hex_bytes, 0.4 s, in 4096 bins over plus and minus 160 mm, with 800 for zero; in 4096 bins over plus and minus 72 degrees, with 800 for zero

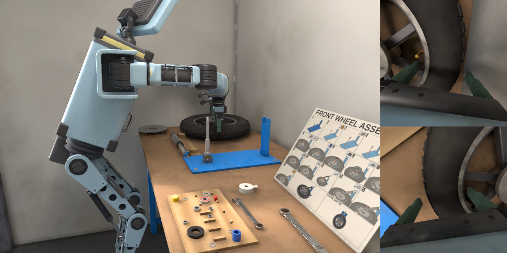R 144 370 1445, -1 100 1, -1 -1 100, 110. L 140 372 1775, -1 100 0, -1 0 100, 110. Base. Camera 449, 0 25 97, 100 2 0

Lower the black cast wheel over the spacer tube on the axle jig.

8047F4988800800800000805809980800800800000800800800
